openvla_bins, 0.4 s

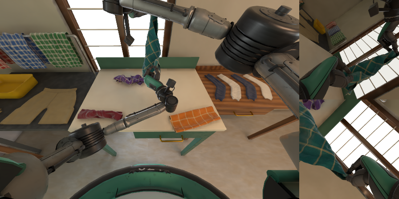R 6 -369 409, 80 -43 42, -59 -40 70, 0, tips 11 42 124, 19 51 125, 6 45 63, -10 43 56, -22 41 51. L 23 -165 518, 18 -83 52, 98 15 -11, 0, tips 15 -41 124, 16 -56 125, 7 -45 63, -10 -43 56, -22 -42 51. Base. Head 0 48. Camera 1393, 0 -64 -77

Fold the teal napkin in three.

137 134 128 132 108 140 0 128 128 128 128 128 128 128 128 128 128 128 128 128 128 128 114 123 122 150 146 158 0 128 128 128 128 128 128 128 128 128 128 128 128 128 128 128 128 128 128 128 128
